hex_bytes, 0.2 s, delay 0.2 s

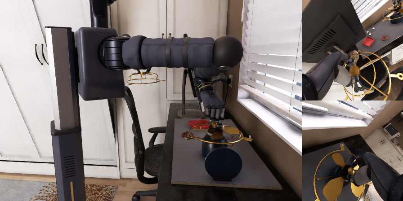R 257 296 827, 0 100 0, 28 0 -96, 11, tips 15 28 124, 15 64 125, 7 45 63, -10 43 56, -22 42 51. L -55 129 1356, -1 100 0, -100 -1 8, 33, tips 15 -23 124, 23 -71 126, 7 -72 125, -10 -43 56, -22 -42 51. Base. Camera 454, 0 23 97, 100 2 0

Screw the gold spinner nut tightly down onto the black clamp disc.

8028028067F2804669D7C7FD7C08077FE83D808800800800800800800800800800800800800800800800CFA800800800800800800800800800800800800800800800800800800
